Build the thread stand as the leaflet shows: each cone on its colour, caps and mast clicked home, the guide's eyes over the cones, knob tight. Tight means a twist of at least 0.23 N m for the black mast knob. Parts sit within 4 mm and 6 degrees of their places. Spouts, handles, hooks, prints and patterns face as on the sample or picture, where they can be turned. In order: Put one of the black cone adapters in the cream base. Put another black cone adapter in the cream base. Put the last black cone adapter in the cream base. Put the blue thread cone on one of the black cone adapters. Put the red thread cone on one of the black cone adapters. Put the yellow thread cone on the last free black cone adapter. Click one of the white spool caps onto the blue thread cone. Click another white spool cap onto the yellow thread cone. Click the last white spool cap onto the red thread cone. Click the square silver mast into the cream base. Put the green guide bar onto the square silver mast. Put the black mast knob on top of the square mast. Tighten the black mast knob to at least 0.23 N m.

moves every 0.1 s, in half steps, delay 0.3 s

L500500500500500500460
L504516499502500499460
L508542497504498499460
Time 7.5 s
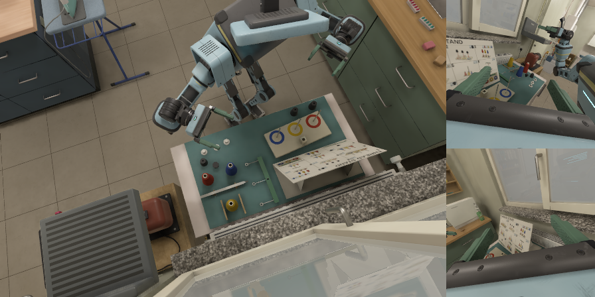C572 R491710329591507459459503409110e419776372 L591739411437507423422490562110e645791503

L513566495510492492468
L517584494517488488500
L520588495523486486500
L520586495526484483500
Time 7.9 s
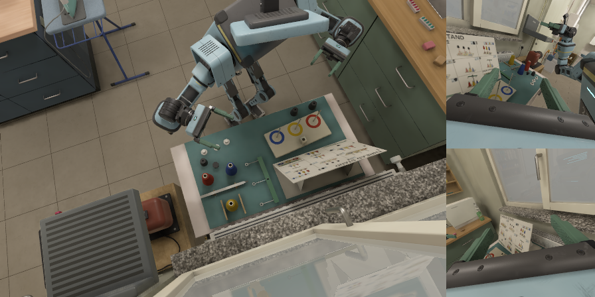C572 R491710329591507459459503409110e419776372 L592747411439512421421489560065e644793508

L520580495528482482500
L518576496526482483500
L518574496526482483500
L518574496526484483500
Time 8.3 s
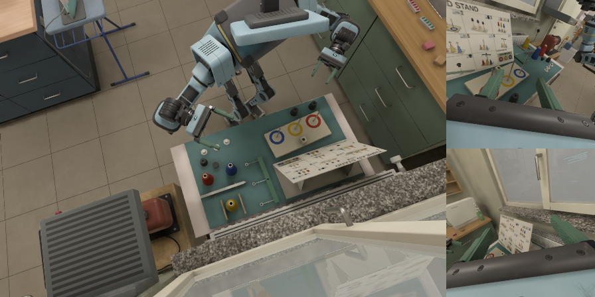C572 R491710329591507459459503409110e419776372 L596764410449530419414490550062e644792514

L518576498526484483500
L518578498526484483500
L518582496524484483500
L518584491524484483500
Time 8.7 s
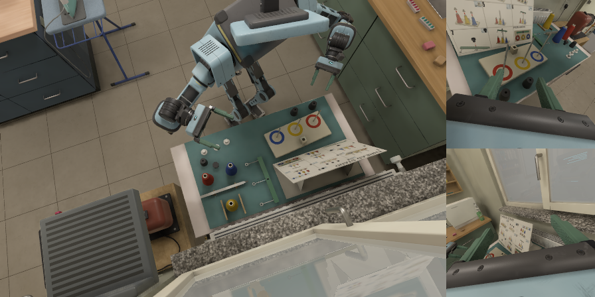C572 R491710329591507459459503409110e419776372 L600780409465551421407493537062e644791514

L513576489519488487500
L506560487513492493500
L501538491
L499514496502498499500
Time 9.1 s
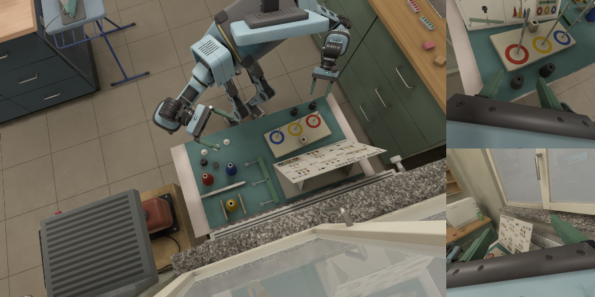C572 R491710329591507459459503409110e419776372 L604798408481568429403499525062e643794511

L500502500
hold
L500500500500500500494
L493510498
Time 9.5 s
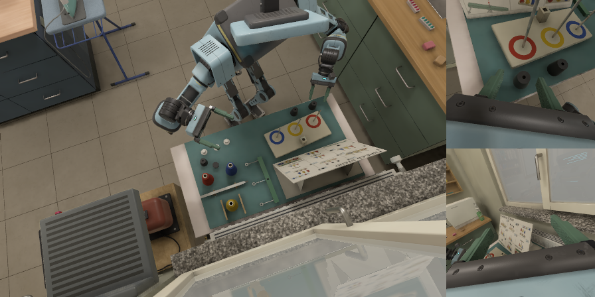C572 R491710329591507459459503409110e419776372 L604805406484571431402500522062e640797509

L485524495
L485536488
L490540482
L492540484
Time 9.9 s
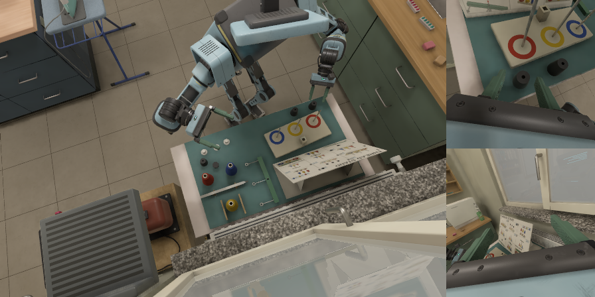C572 R491710329591507459459503409110e419776372 L603807406484571431402500522056e640798509

L495532485
L499522490
hold
hold
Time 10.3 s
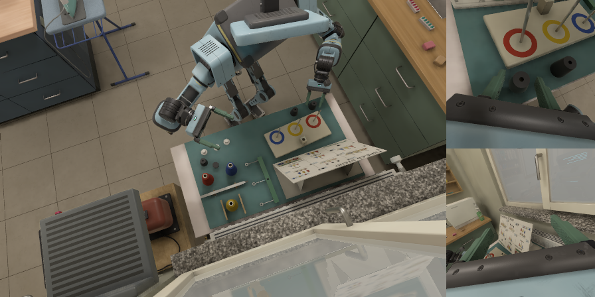C572 R491710329591507459459503409110e419776372 L601816402484571431402500522056e636803508

L500500500500500500460
L500500500500500500460
L500500500500500500460
L500500500500500500461
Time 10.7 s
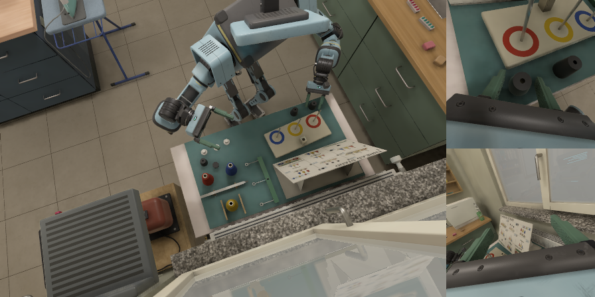C572 R491710329591507459459503409110e419776372 L601817402484571431402500522056e635803507

hold
hold
L500472500
L499444498
L500422494500498500500
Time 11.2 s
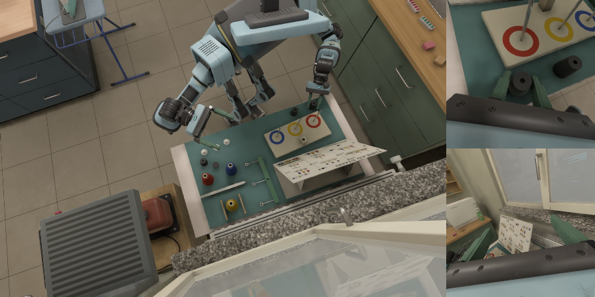C572 R491710329591507459459503409110e419776372 L601817402484571431402500522038e635803507

L500410489500496500500e522470443
L499402485500496500500
L498400482500496500500
L498402477500494500500
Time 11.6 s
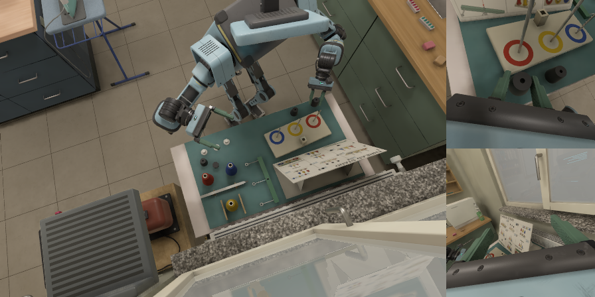C572 R491710329591507459459503409110e419776372 L601804401485571431402500521038e638801502

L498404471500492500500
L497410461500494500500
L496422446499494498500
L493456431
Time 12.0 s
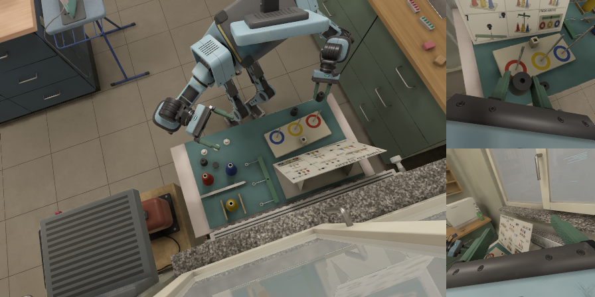C572 R491710329591507459459503409110e419776372 L600782396488571430401500517038e642793486

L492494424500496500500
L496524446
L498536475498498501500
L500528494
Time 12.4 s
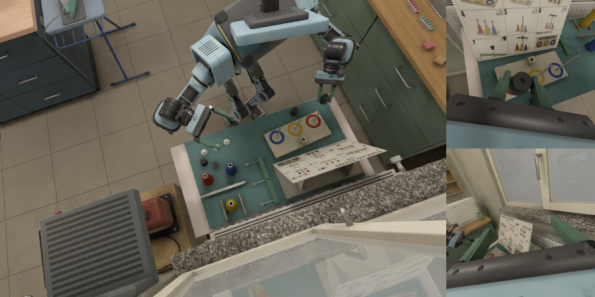C572 R491710329591507459459503409110e419776372 L599770382491571430401500513038e640782465

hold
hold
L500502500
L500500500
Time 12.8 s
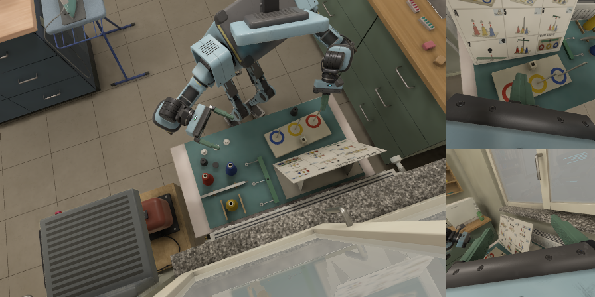C572 R491710329591507459459503409110e419776372 L599775378491571430401500512000e638785465

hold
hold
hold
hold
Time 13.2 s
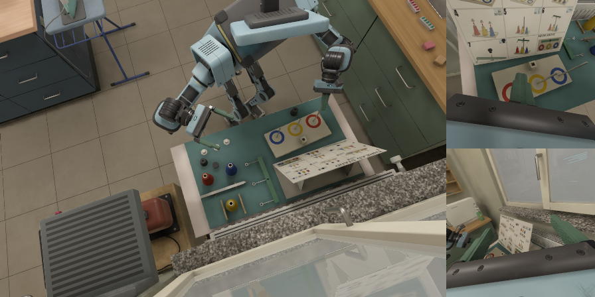C572 R491710329591507459459503409110e419776372 L599775378491571430401500512000e638785465

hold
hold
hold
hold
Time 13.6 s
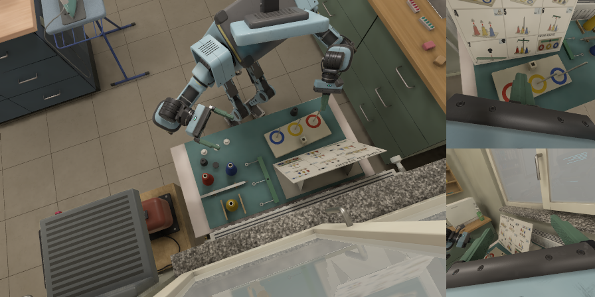C572 R491710329591507459459503409110e419776372 L599775378491571430401500512000e638785465

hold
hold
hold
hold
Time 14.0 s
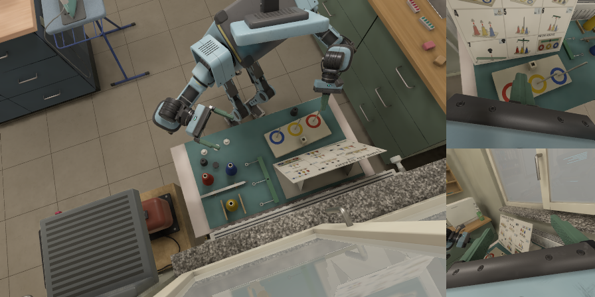C572 R491710329591507459459503409110e419776372 L599775378491571430401500512000e638785465

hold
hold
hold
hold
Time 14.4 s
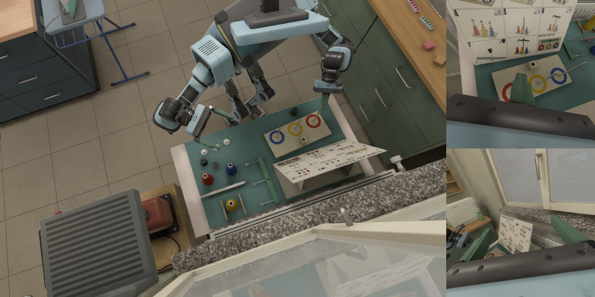C572 R491710329591507459459503409110e419776372 L599775378491571430401500512000e638785465

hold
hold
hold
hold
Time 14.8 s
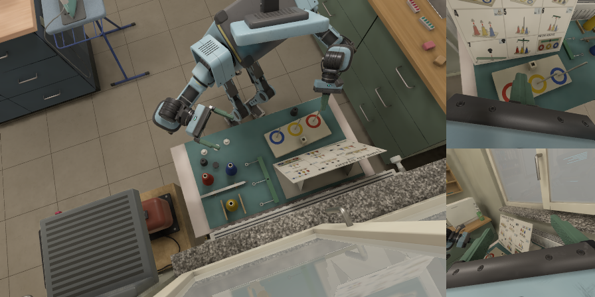C572 R491710329591507459459503409110e419776372 L599775378491571430401500512000e638785465

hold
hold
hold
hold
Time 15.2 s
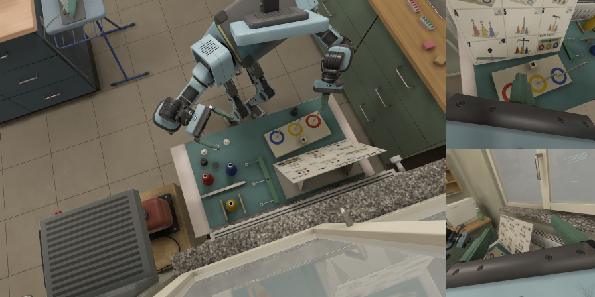C572 R491710329591507459459503409110e419776372 L599775378491571430401500512000e638785465

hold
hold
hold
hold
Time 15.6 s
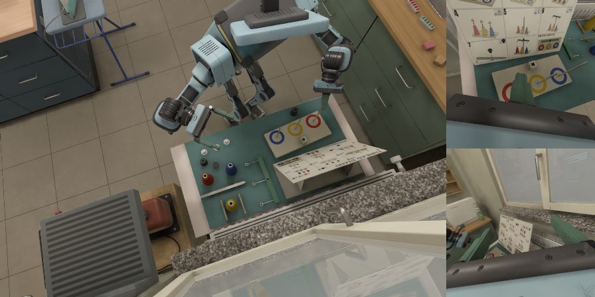C572 R491710329591507459459503409110e419776372 L599775378491571430401500512000e638785465

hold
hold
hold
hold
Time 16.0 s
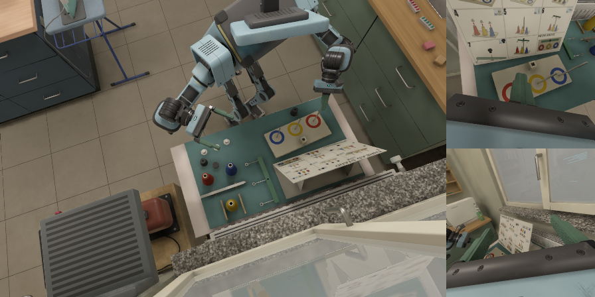C572 R491710329591507459459503409110e419776372 L599775378491571430401500512000e638785465

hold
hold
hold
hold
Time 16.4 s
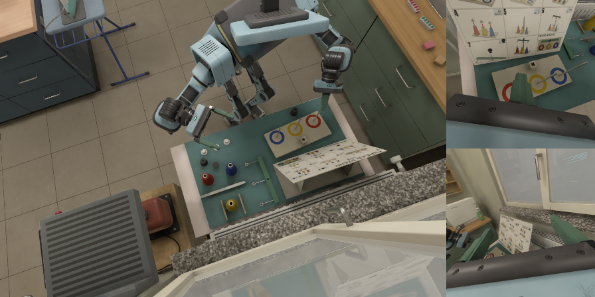C572 R491710329591507459459503409110e419776372 L599775378491571430401500512000e638785465

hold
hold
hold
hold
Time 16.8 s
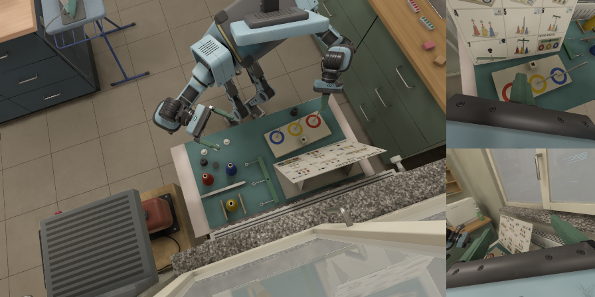C572 R491710329591507459459503409110e419776372 L599775378491571430401500512000e638785465

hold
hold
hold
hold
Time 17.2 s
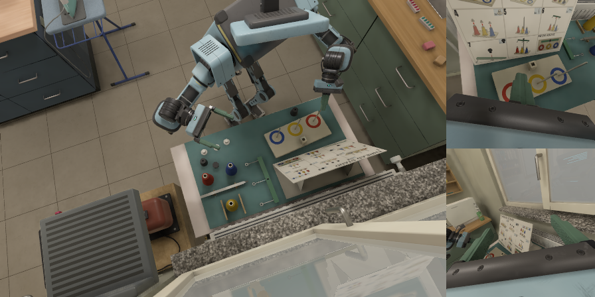C572 R491710329591507459459503409110e419776372 L599775378491571430401500512000e638785465

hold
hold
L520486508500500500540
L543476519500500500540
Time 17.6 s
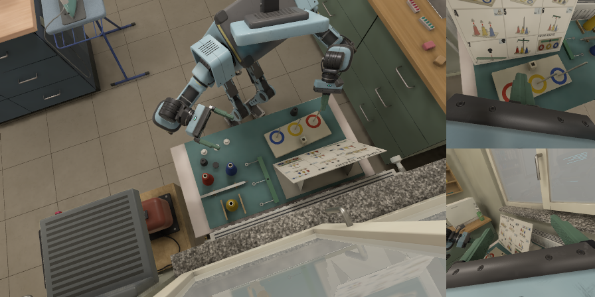C572 R491710329591507459459503409110e419776372 L599775378491571430401500512000e638785465

L571480532502500499540
L587492544504498501540
L587498561504498501534
L575502575503498501500
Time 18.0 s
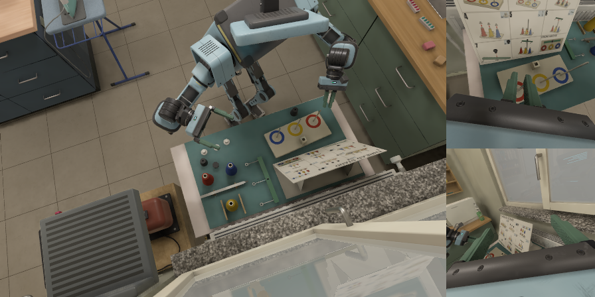C572 R490710329591507459459503409110e419776372 L605772381491571430401500512020e640783468

L563502588504498501500
L555502595
L547500598504498501500
L541502600506498500500
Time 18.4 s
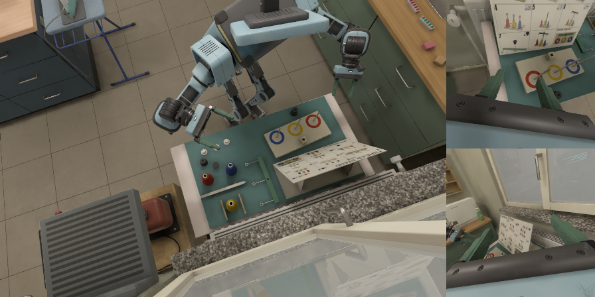C572 R491710329591507459459503409110e419776372 L623771396492572432401499511062e648782484

L540502602506498500500e499480613
L542502602505498502500e489478618
L538502595505498502500e482472612
L535502587506498500500e477474603
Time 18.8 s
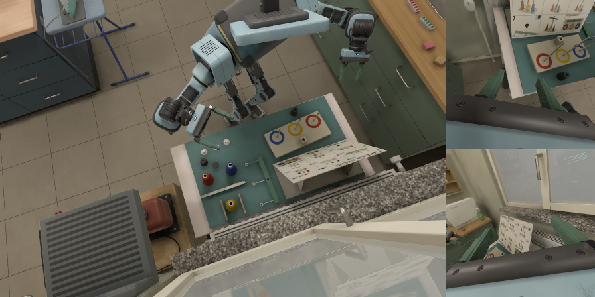C572 R491710329591507459459503409110e419777372 L633771417493575434400499509062e651779508

L531508582506498500500e468508573
L530514579e459544546
L527522577505498502500e455560535
L527536584507498502500e446568527
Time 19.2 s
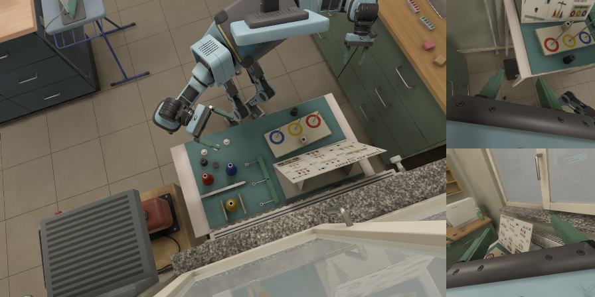C572 R491710329591507459459503409110e419777372 L640771438493577437400498508062e647774533

L523552589506498500500e432566541
L517568585506496500500e421550559
L513580578507496502500e417534565
L507588569507498502500e414534556
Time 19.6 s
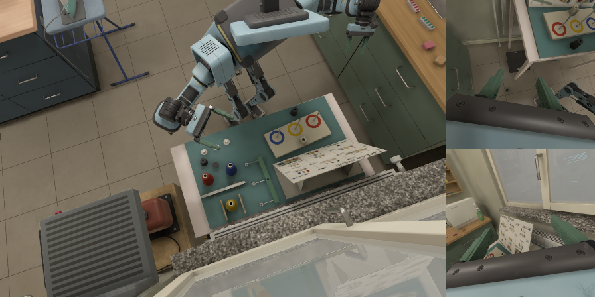C572 R491710329591507459459503409110e419776372 L646777456493579439400497507062e637786541

L504592564507498502500e411540542
L500592561506498500500
L500592561506498500500
L500592561504496501500
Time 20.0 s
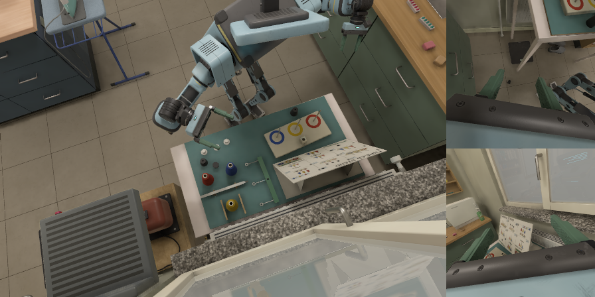C572 R491710329591507459459503409110e419777372 L648794472493581442400496505062e620795554

L500592561504496501500
L502592561504498501500
L502592561504500501500
L502588559504498501500
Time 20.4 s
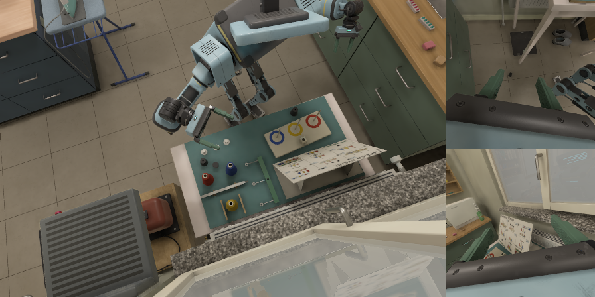C572 R491710329591507459459503409110e419776372 L648817487494583445400495503062e596803560

L500584555504498501500e452508502
L499570547e465508497
L499550534
L500526517502500499500
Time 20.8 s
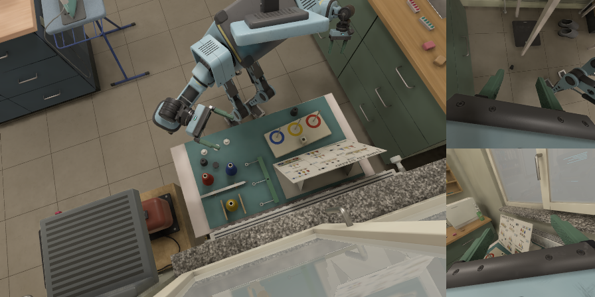C572 R491710329591507459459503409110e419776372 L648834499494585447400495502062e586804562

hold
L500500500
hold
hold
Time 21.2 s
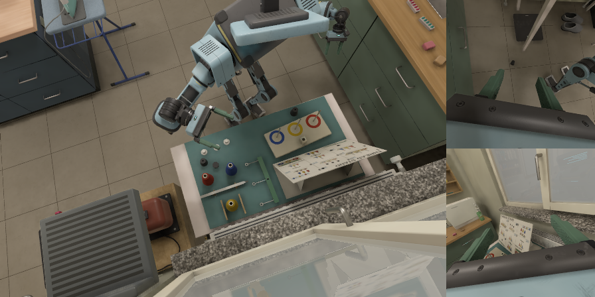C572 R491710329591507459459503409110e419776372 L648843505494585448400495502062e580805562

B498502493
B494505482
B489509469
B484513457
L501500502 B481517446
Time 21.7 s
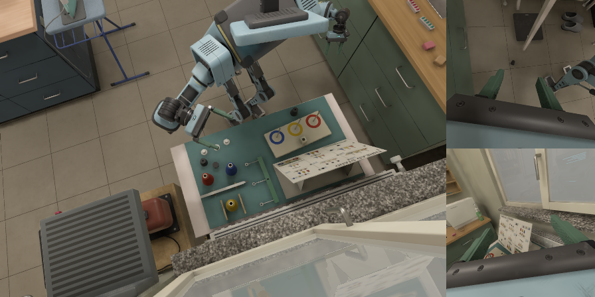C572 R489710329590507458457504410110e418776373 L648843503494585448400495503062e581805562

B479520438
B477521432
B475523427
B475524424
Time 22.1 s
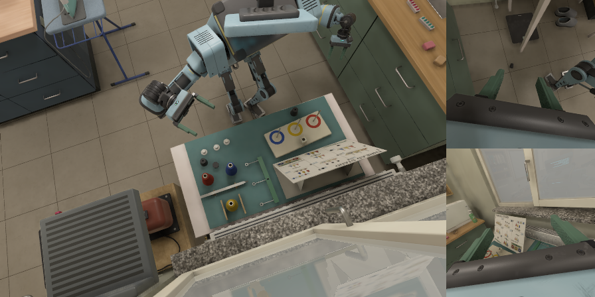C572 R468710344584507446445504416110e407776394 L651843494487585450402495517062e591805561

B475523424
B476522427
B477521432
B479519439
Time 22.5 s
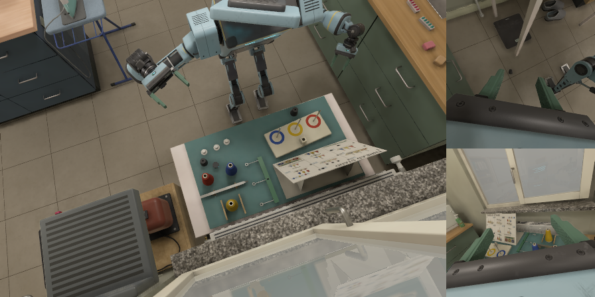C572 R442709372569507428428503431110e393777433 L653843477476585454408495539062e609805557

B482516448
B486513458
B490509470
B494505483
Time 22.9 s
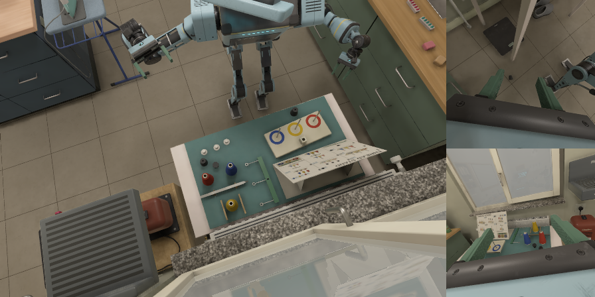C572 R423709401554507416416503446110e387777472 L651843463467585460417495556062e624805549

hold
hold
hold
hold
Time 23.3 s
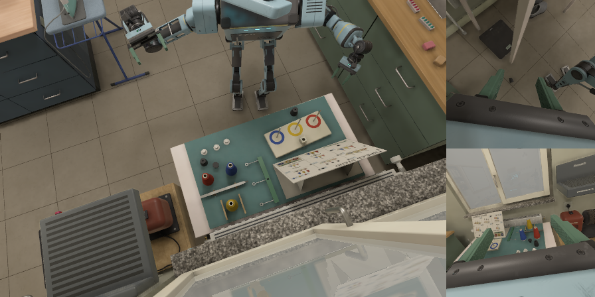C572 R418709414547507412412503453110e387776491 L650843457464585462422495562062e631805544

hold
hold
hold
R500502500
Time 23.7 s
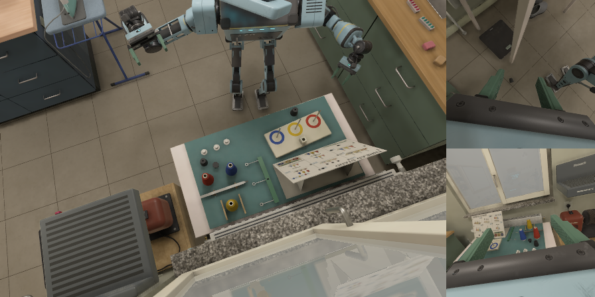C572 R418710413547507412412503453110e387776491 L650843457464585462422495562062e631805544

R500506500 L500506500e506496506
R499514498e500512500 L500514500e514494510
R499522498e498520501 L501522502e515498512
R500530500e500528500 L499530503e514506510
R500538500e499536498 L498536501e513514508
R499544498e499542498 L500542500e510520505
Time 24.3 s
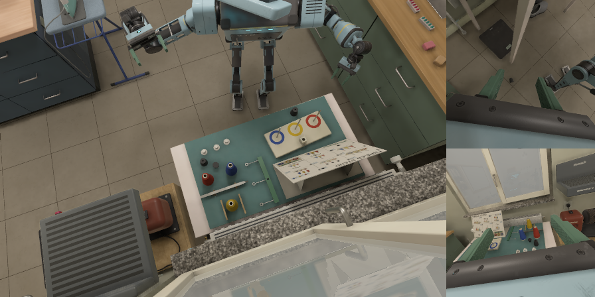C572 R418712413547507412412503453110e387779491 L650845457464585462422495562062e633805545

R499550498e503548497 L500550500500500500500e510524503
R502556499502500499500e505556496 L500556500e508524504
R502552499e505552496 L500552500e507526502
R499544498e501544497 L500544500e504526501
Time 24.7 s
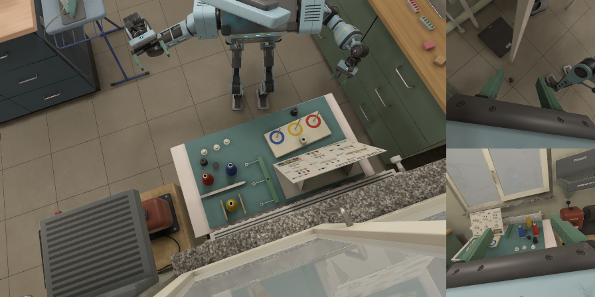C572 R418721413547507412412503453110e388789491 L650854457464585462422495562062e635809547

R499542498e501542497 L500542500e504526501
R500540500e501540496 L500538500e504528501
R500540500e501542496 L500540500e504528499
R500540500e501540496 L500540500e504528499
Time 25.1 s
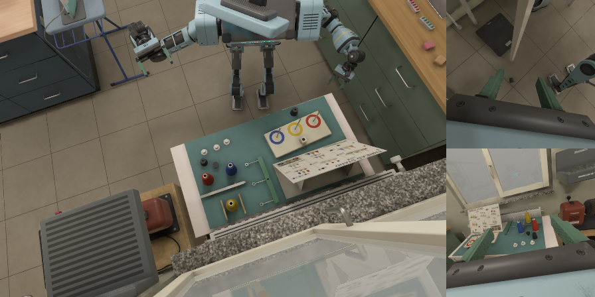C572 R418731412547508412412504453110e388797490 L650864457464585462422495562062e636813547

R499542498e500544494 L500542500e504528499
R499540498e499542492 L500540500502500499500e502530499
R500538500e499540492 L500538500e501530497
R500538500e498540494 L500538500500500500500e501530497
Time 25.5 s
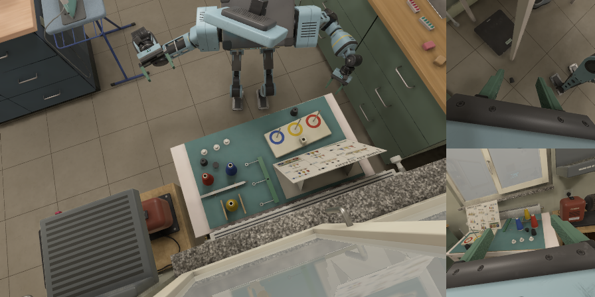C572 R418740412547508412412504453110e388807489 L650873457464585462422494562062e637819547

R502544499e500544494 L500542500e501530497
R502544499e499544492 L500542500e499530498
R500538500e499542490 L500540500e499530498
R500540500e499544492 L500542500e499532498
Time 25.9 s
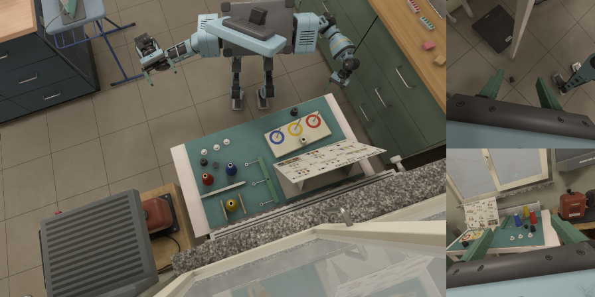C572 R418748412547508412412504453110e388816488 L650882457464586463422494562062e637825547

R500540500e499544492 L500540500e499532498
R500538500e497542491 L500538500e499530498
R500542500e499544490 L500542500e499532496
R500542500e499544490 L500542500e499532496
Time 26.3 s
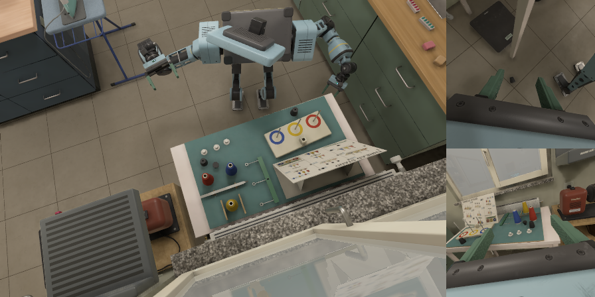C572 R418759412547508412412504453110e388828485 L650892457464586463422494562062e637834547

R500542500e499544490 L499542498e499532496
R500540500e499544490 L499540498e499532496
R500540500e499544490 L500540500e497532497
R501538502e499542490 L500540500e497530497
